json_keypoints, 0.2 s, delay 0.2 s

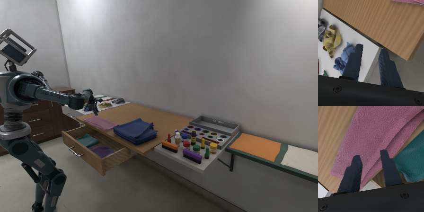R 483 -194 942, 35 19 -92, -60 -71 -37, 30. L 437 165 964, 79 -17 -59, -62 -18 -77, 26. Base. Camera -163 -1512 1403, 71 64 -29, 67 -74 -1
{"right": {"points": [441.3, -216.3, 1051.9, 498.2, -176.1, 951.0, 468.2, -211.5, 932.4]}, "left": {"points": [342.9, 184.6, 1035.1, 422.9, 160.4, 945.9, 451.5, 168.7, 981.4]}, "base": [0.0, 0.0, 0.000]}

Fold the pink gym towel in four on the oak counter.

{"right": {"points": [459.7, -158.0, 1054.5, 504.5, -119.8, 946.6, 479.2, -164.4, 933.3]}, "left": {"points": [346.0, 217.3, 1048.7, 426.4, 192.0, 960.1, 454.9, 201.7, 995.4]}, "base": [0.1, 0.0, 0.000]}
